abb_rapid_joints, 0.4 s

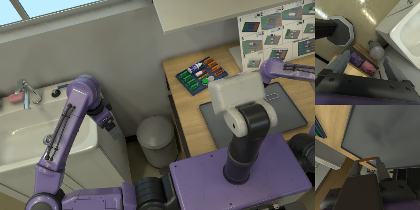R joints 135 72 37 122 -29 -66 85, 404 -185 876, -7 62 -78, -66 -61 -43, 44. L joints 160 79 58 120 8 -157 52, 341 340 1081, 1 0 -100, 86 50 0, 93. Torso joints 645. Base. Camera -155 168 1827, 58 -2 -82, -23 -96 -14
T_ROB_R: MoveAbsJ [134.7,71.9,37.4,122.0,-28.7,-65.8,85.5], vmax, fine, tool0;
T_ROB_R: g_MoveTo 44.2;
T_ROB_L: MoveAbsJ [160.3,79.4,58.3,120.0,7.7,-156.6,52.0], vmax, fine, tool0;
T_ROB_L: g_MoveTo 92.8;
Set_torso [645.4];
Set_base [0.0,0.0,0.0];

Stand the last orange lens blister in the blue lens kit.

T_ROB_R: MoveAbsJ [128.9,57.2,45.3,110.3,-51.4,-54.9,61.4], vmax, fine, tool0;
T_ROB_R: g_MoveTo 40.3;
T_ROB_L: MoveAbsJ [160.3,79.4,58.3,120.0,7.8,-156.7,52.0], vmax, fine, tool0;
